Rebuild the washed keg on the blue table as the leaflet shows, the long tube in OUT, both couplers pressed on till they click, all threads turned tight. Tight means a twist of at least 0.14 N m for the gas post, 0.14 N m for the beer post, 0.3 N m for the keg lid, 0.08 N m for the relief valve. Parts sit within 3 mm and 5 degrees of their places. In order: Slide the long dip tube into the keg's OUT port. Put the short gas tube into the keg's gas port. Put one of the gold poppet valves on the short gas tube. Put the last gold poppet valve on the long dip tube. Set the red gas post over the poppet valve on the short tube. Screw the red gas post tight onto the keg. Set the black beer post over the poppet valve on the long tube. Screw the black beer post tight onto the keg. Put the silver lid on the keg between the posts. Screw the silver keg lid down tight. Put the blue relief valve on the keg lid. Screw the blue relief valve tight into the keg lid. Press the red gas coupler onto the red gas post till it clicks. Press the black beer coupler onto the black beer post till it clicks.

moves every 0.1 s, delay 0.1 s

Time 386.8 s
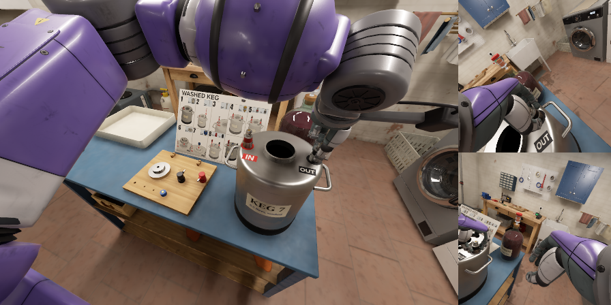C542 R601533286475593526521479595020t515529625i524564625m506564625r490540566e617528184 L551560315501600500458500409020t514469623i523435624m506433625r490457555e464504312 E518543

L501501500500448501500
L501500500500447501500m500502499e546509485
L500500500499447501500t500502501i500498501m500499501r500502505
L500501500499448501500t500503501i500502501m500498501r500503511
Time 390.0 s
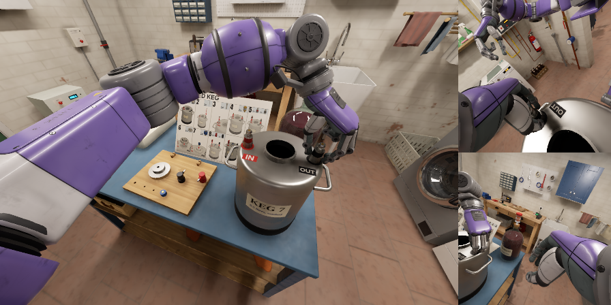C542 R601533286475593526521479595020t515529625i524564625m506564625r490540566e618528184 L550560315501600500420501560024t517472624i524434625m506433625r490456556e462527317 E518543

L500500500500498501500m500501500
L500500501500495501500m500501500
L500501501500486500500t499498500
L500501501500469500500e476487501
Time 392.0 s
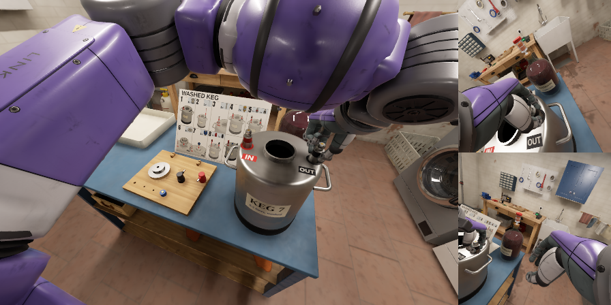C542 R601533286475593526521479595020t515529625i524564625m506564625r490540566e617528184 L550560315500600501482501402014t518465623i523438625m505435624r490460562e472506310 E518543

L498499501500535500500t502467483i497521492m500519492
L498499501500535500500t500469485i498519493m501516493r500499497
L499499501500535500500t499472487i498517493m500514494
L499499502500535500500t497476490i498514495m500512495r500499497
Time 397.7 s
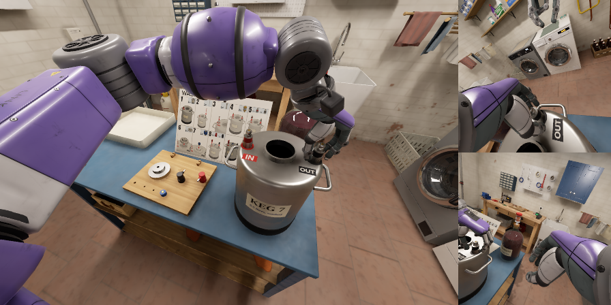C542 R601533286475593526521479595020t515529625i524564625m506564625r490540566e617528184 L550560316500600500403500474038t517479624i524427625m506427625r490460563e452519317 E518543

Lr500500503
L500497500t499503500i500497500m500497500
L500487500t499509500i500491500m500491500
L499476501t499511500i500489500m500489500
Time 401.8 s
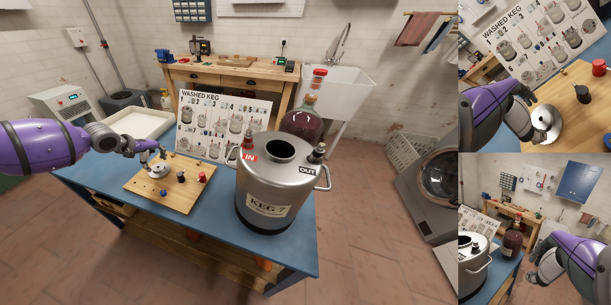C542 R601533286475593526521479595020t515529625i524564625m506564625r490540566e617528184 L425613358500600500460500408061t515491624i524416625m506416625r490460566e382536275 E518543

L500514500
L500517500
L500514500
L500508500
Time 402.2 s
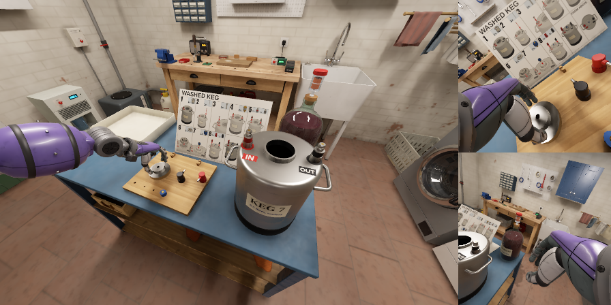C542 R601533286475593526521479595020t515529625i524564625m506564625r490540566e617528184 L425618358500600500460500408061t515491624i524416625m506416625r490460566e383537276 E518543

L500502500
hold
Lt500496500i500503500m500503500
Lt500493500i500505500m500505500
Li500505500
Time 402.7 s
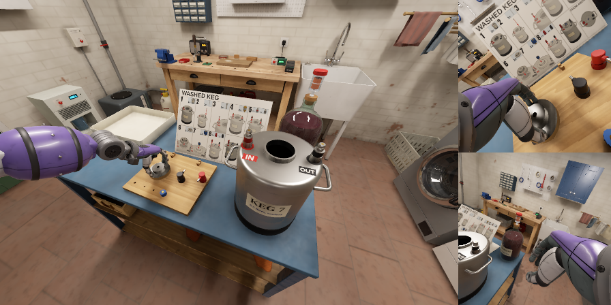C542 R601533286475593526521479595020t515529625i524564625m506564625r490540566e617528184 L425620358500600500460500408060t515490624i524416625m506416625r490460566e384538277 E518543

Lt500495500i500505500m500505500
Lt500496500i500505500m500505500
Li500505500
Lt500497500i500505500m500504500
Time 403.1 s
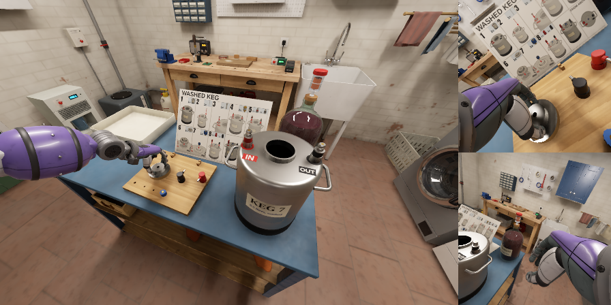C542 R601533286475593526521479595020t515529625i524564625m506564625r490540566e617528184 L425620358500600500460500408046t515483624i524423625m506423625r490460566e384538277 E518543

Lt500501500i500500499m500504500
Li500499500m500501500
Lt501492499i500504499m500502499r500500499
Lt501483497i499509499m500505498r500500497
Lt502477495i499512498m500509497
Lr500500497
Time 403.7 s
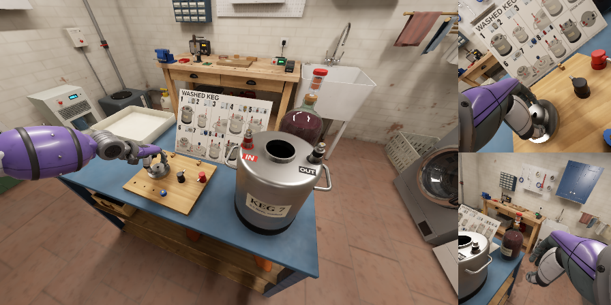C542 R601533286475593526521479595020t515529625i524564625m506564625r490540566e617528184 L425620358500600500460500408041t515482624i524426625m506426625r490459565e384538277 E518543

L500497500i499511498m500510498r500500497
L500493500
L500488500r500500497
L500485500r500499497
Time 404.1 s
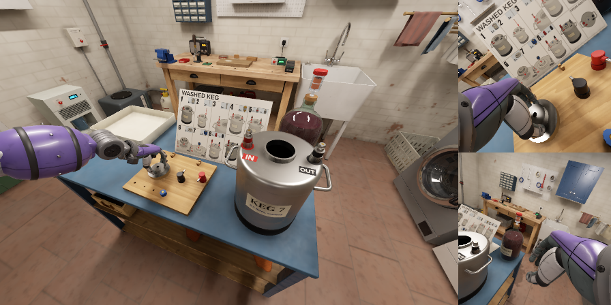C542 R601533286475593526521479595020t515529625i524564625m506564625r490540566e618528183 L425618357500600500460500408040t515481624i524426625m506426625r490459561e383537276 E518543

L500484500
L501485500m500510497r500499497
L500491500
hold
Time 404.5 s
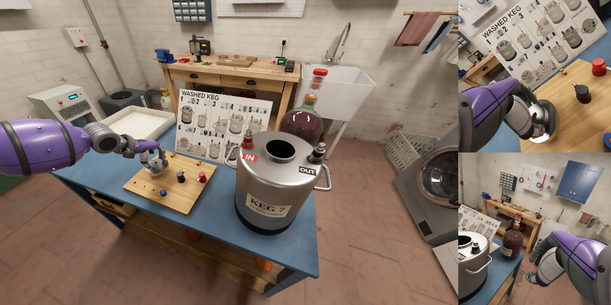C542 R601533286475593526521479595020t515529625i524564625m506564625r490540566e617528183 L425612358500600500460500408040t515481624i524426625m506426625r490458557e382536274 E518543

L500499500t501479495r500499499
hold
L500497500
L500487500
L501475500
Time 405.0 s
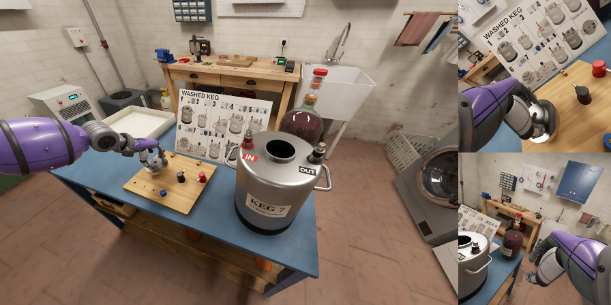C542 R601533286475593526521479595020t515529625i524564625m506564625r490540566e617528183 L425611358500600500460500408040t515481624i524426625m506426625r490457556e382536274 E518543

L503463500500498500500
L506457499500494500500
L515453498500490500500
L524455497500486500500
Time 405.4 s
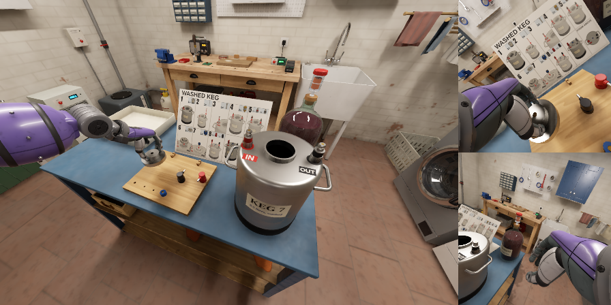C542 R601533286475593526521479595020t515529625i524564625m506564625r490540566e618528183 L427597358500600500464500407040t515481624i524426625m506426625r490457556e381533271 E518543

L532459496500484500500
L537464495500483500500
L540465495500483500500
L540466495500483500500
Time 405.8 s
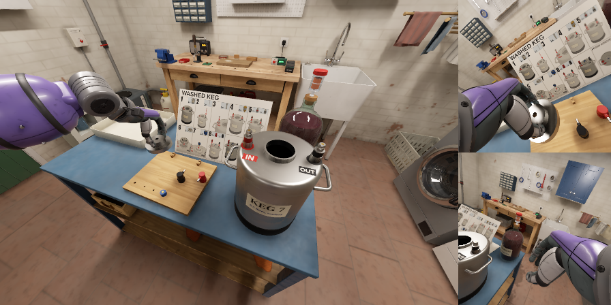C542 R601533286475593526521479595020t515529625i524564625m506564625r490540566e618528184 L441578355500600501490501401040t515481624i524426625m506426625r490457556e385533280 E518543

L541465495500483500500e526492537
L540467495499484500500
L539467494499484500500
L540469493500484500500
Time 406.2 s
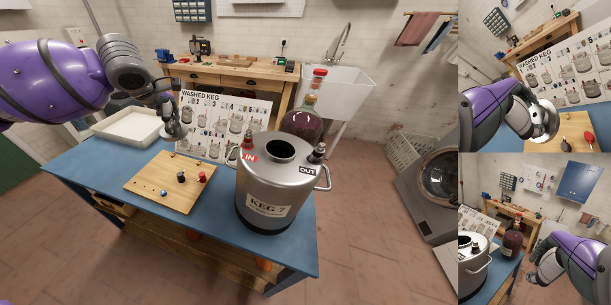C542 R601533286475593526521479595020t515529625i524564625m506564625r490540566e618528184 L457565354500600500512500401040t515481624i524426625m506426625r490457556e394530292 E518543

L543469491500483500500e546482535
Re500501499 L544472489499483500500e548472529
L544475487500483500500e547464521
L544479485500484500500e549459514
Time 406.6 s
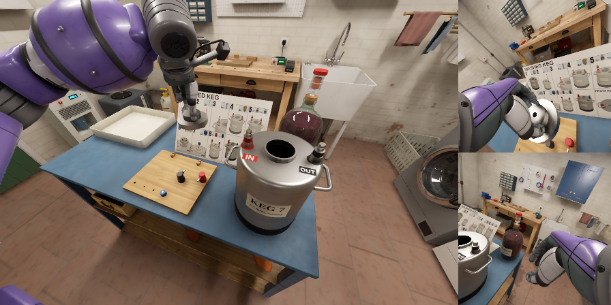C542 R601533286475593526521479595020t515529625i524564625m506564625r490540566e617528184 L477550349500600500539500408040t515481624i524426625m506426625r490457556e418517308 E518543

L545482482500484500500e551458508
L546485480500484500500e552461503
L546490478500483500500e555462497
L545494476500483500500e555464491
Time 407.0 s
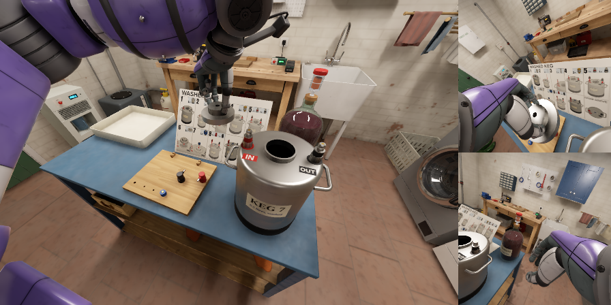C542 R601533286475593526521479595020t515529625i524564625m506564625r490540566e618528184 L497543341500600501560500420040t515481624i524426625m506426625r490457556e441500310 E518543

L545496474500484500500e556467486
L546498474500484499500e557472482
L545499473500483499500e556484483
L543501474499484500500e554493483
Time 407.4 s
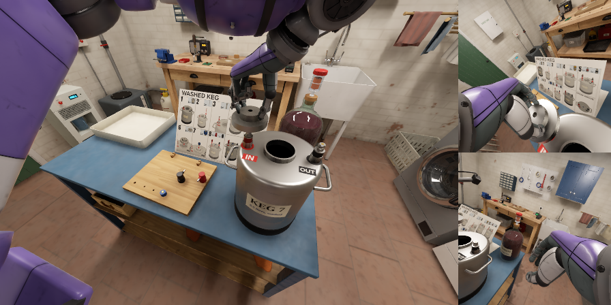C542 R601533286475593526521479595020t515529625i524564625m506564625r490540566e618528184 L514542332500600501576501436040t515481624i524426625m506426625r490457556e460490305 E518543

L535511479499485500500e545500485
L525520485500487500500e534507491
L513522492500493500500
L504518498500498499500
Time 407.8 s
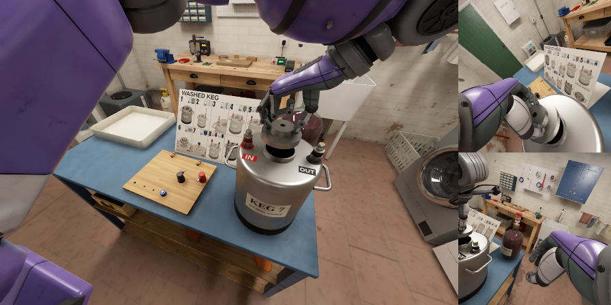C542 R601533286475593526521479595020t515529625i524564625m506564625r490540566e617528184 L531548322499600500590501456040t515481624i524427625m506426625r490457556e482491300 E518543

L500510500
L499503500
L500499500500500500500
L500499500
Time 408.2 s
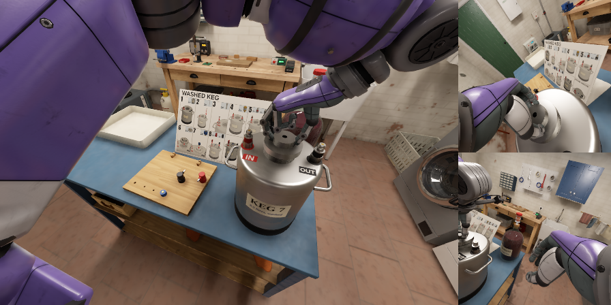C542 R601533286475593526521479595020t515529625i524564625m506564625r490540566e618528183 L531553322500600500590500457040t515481624i524426625m506426625r490457556e482493300 E518543

hold
L500501501
L500502502499500500500
L500502502
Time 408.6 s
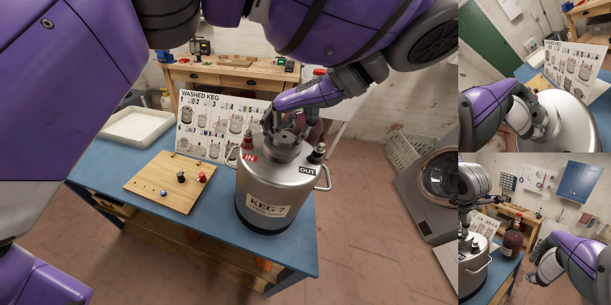C542 R601534286475593526521479595020t515529625i524564625m506564625r490540566e617528184 L531553322500600500590500457040t515481624i524426625m506426625r490457556e482493301 E518543

L500502501
L500503500
L500503500
L500503500
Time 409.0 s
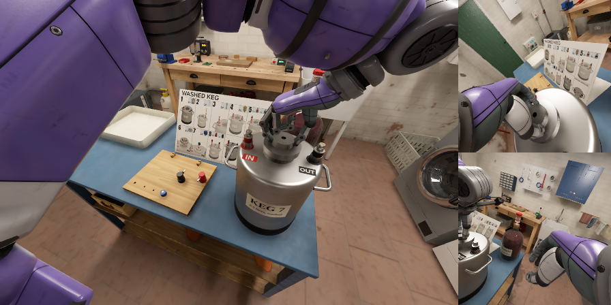C542 R601534286475593526521479595020t515529625i524564625m506564625r490540566e617528184 L531554323500600499590500457040t515481624i524426625m506426625r490457556e482494301 E518543

L500503500
L500502500
hold
hold
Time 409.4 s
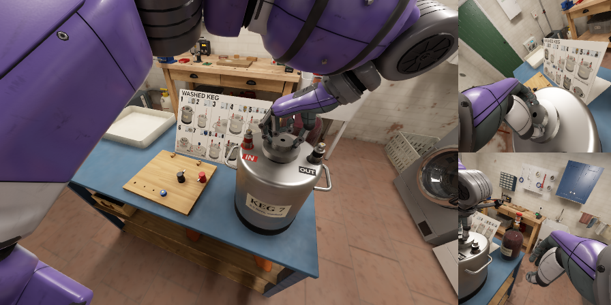C542 R601533286475593526521479595020t515529625i524564625m506564625r490540566e618528183 L531556323500600499590500457040t515481624i524427625m506426625r490457556e482495301 E518543

L500500500
L500501500500504500500
L501501500500523500500
L501501500500544500500e474489504
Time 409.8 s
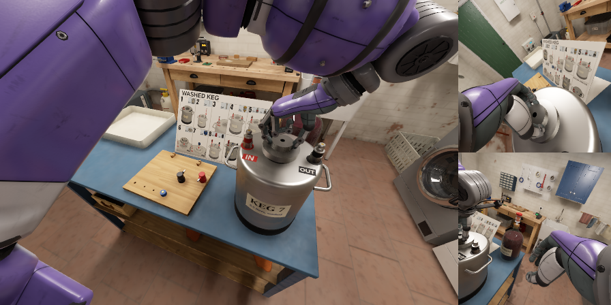C542 R601534286475593526521479595020t515529625i524564625m506564625r490540566e617528184 L531556323500600500587500451040t515480624i524427625m506426625r490457556e482495302 E518543

L501500500500553499500
L501500500499556499500
L501500500499555499500e452509516
L501500500500556499500
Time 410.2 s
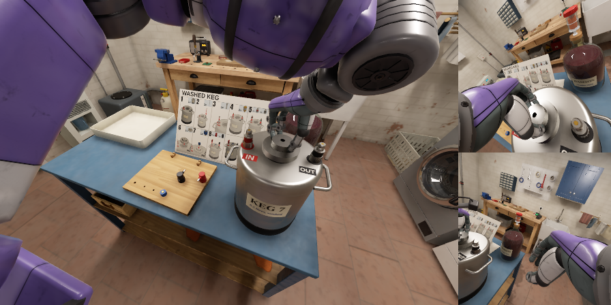C542 R601533286475593527521478595020t515529625i524564625m506564625r490540566e618528184 L531556322500600499517499401039t515481624i524427625m506426625r490457556e462493306 E518543

L502500500500556499500
L502500500500554500500e452518508
L501500500500554500500
L501499500499553499500e463522504
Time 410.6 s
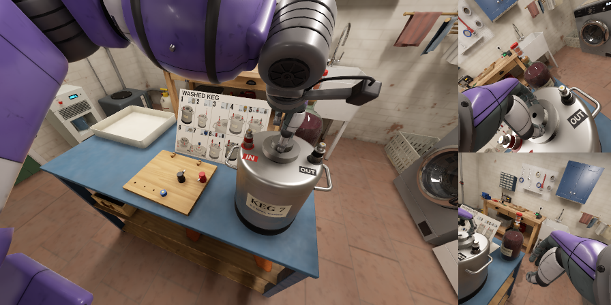C542 R601533286475593526521479595020t515529625i524564625m506564625r490540566e618528184 L532556322499600500438499421039t515481624i524428625m506427625r490457556e441501310 E518543

L501499500499550499500
L502499500499548499500
L502499500499548499500e496534509
L502499500500548500500e509544513
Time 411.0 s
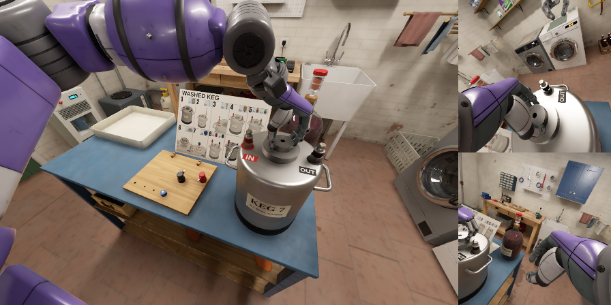C542 R601533286475593526521479595020t515529625i524564625m506564625r490540566e618528183 L531556322499600500403499474040t516482624i524428625m506427625r490457556e434509312 E518543

L501500500499543500500t500487498i499505499m500505498
L502500499498529499500t499498500i500501500m500501500
L502499499499514500500t498501500i500499500m500499500
Li500498500m500498500
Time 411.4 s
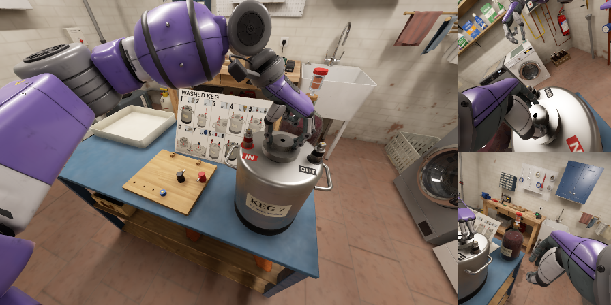C542 R601533286475593526521478595020t515529625i524564625m506564625r490540566e618528184 L531556322500600500403500526042t518484624i524428625m506427625r490457556e438522315 E518543

Lt498500500i500497500m500497500
Lt498501500i500497500m500496500
L500501500499500500500t498503499i500494500m500494500r500501503
Lt497503499r500502506
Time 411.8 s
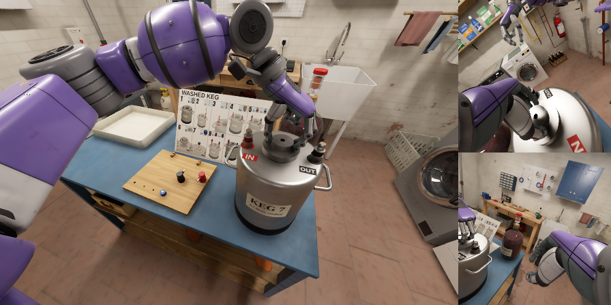C542 R601533286475593526521479595020t515529625i524564625m506564625r490540566e618528184 L532555322500600500404500528048t517486625i524424625m506424625r490457556e439522316 E518543

Lr500503507
Lt499500500r500501506
Li499499500r500500504
L499498500r500500503
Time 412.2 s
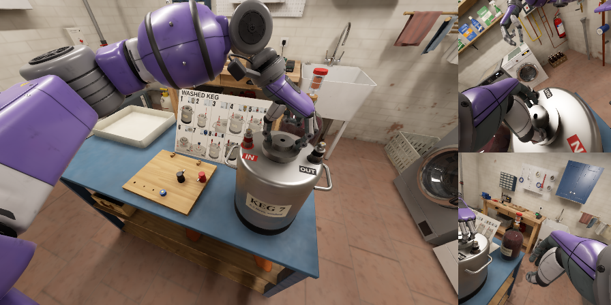C542 R601533286475593526521479595020t515529625i524564625m506564625r490540566e618528184 L531556322500600499404500528054t515488624i524420625m506420625r490460564e439523316 E518543

L498495500501499500500
L498496500501484500500
L499499499500464500500
L500500499500452500500
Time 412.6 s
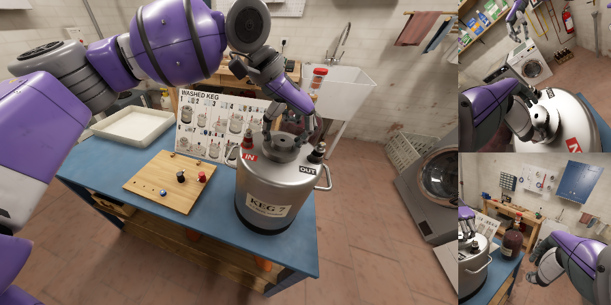C542 R601533286475593526521479595020t515529625i524564625m506564625r490540566e617528184 L531555322500600500401500511054t515488624i523419625m506420625r490460566e437521315 E518543

L500499499500451500500e494472493
L501499499499451499500
L501500499499451499500
L501501499500449500500
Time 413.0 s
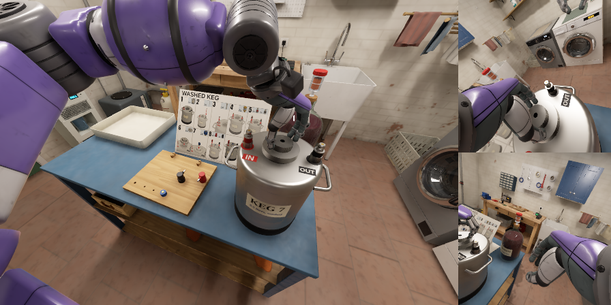C542 R601534286475593526521479595020t515529625i524564625m506564625r490540566e618528184 L531555321500600500419500442054t515488624i523419625m506420625r490460566e434511313 E518543

L502500500500449500500e539476497
L502500500500450500500
L501499500500451500500
L500500500499450500500e547489493
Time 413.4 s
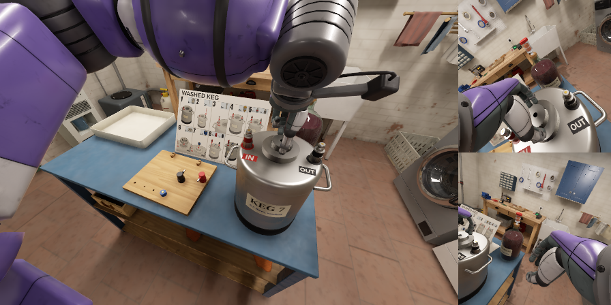C542 R601533286475593526521479595020t515529625i524564625m506564625r490540566e617528184 L531555322501600500490500401054t515488624i523419625m506419625r490460566e454501311 E518543

L500500500499451501500
L501500499500451501500e546488486
L501501499499451501500e542483481
L501500500499450501500e539486480
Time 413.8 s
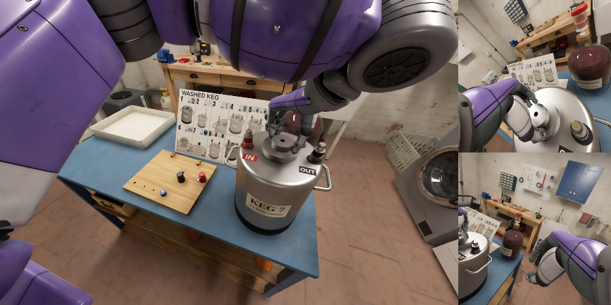C542 R601533286475593526521479595020t515529625i524564625m506564625r490540566e618528184 L531555321500600500552500415054t515488624i523419625m506419625r490460566e468497308 E518543

L500500500500452500500t500497500i500502500m500501500e534493483
L500502500501468500500t500494500i500505500m500504500
L500505500500487500500
L500505500t500496500i500501500m501504500
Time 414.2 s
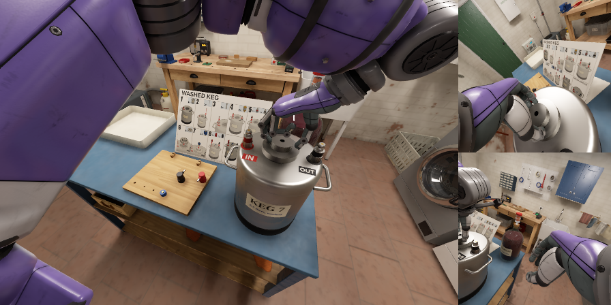C542 R601533286475593526521479595020t515529625i524564625m506564625r490540566e617528184 L531556322500600500590500457046t515483624i524422625m506422625r490460566e482495301 E518543

L501502499500502500500t500496500i500499500m501504500
L501501499500519500500m500499500
L501500500500541500500t500497500e475489504
L500500500500554499500t500497500
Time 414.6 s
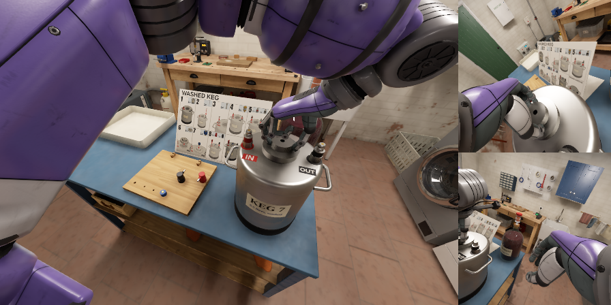C542 R601533286475593526521479595020t515529625i524564625m506564625r490540566e617528184 L531556321500600500581500441044t515480624i524421625m506422625r490460566e481494302 E518543

L500500500500556499500m501500500
L500500499500555500500t500500501e453505514
L499499500500555500500t500493499i500504500m500504500r500500499
L499499500500555499500t500486497i500507499m500509498r500500497
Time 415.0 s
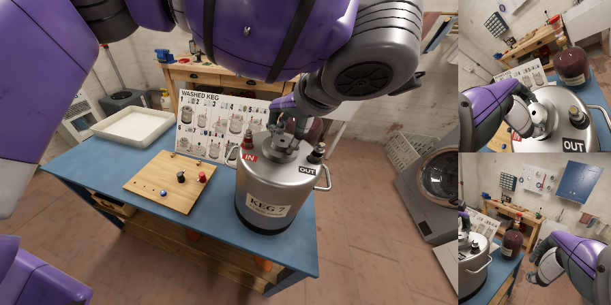C542 R601533286475593526521479595020t515529625i524564625m506564625r490540566e617528184 L531556321500600500510500400045t515480625i524421625m506419625r490460566e463492306 E518543

L499500500500554500500t501483496i499509499m500510498
L499500500500554500500t499484496m500508498r500500497e452521506
L499500501500552499500t499483496i499508499m500510498r500500497
L499500501500551499500
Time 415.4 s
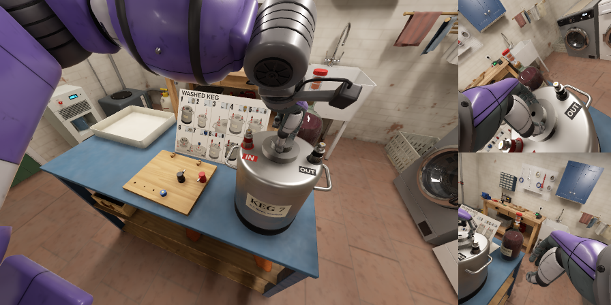C542 R601533286475593526521479595020t515529625i524564625m506564625r490540566e618528184 L531556321499600500434500425039t517477624i523424625m506422625r490460562e442500310 E518543

L500499502500549500500r500500497
L501500502500547500500
L501499502500546499500t498482496i499506499m501508498r500499497e505535510
Re501501501 L501499502499545499500t498485497i500504500m501506499e514541512
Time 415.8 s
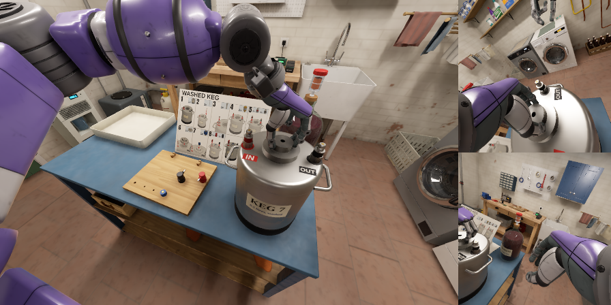C542 R601533286475593526521478595020t515529625i524564625m506564625r490540566e618528184 L531556321500600501400500496039t518478624i523425625m506424625r490460559e433516314 E518543

L502499502499533500500t499494499i500502500m500502500r500500501
L503499501499519500500t499500500i500499500m499499500
L502498500499504500500t499501500m499498500
L501496500499493500500t498501500i500498500m500497500
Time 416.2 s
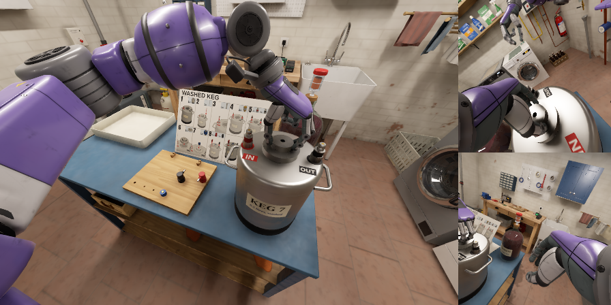C542 R601533286475593526521478595020t515529625i524564625m506564625r490540566e618528184 L531556322501600501404500527043t520481625i524424625m505423625r490460559e437523316 E518543

L501497500499476501500i500497500m500497500
L501499499499461501500t498504500i500495500m500495500r500500501
L500499498500453500500t498506499i500495500m500497500r500500503
L500500498500453500500t498506499i500498500m501499500r500500505e500473494
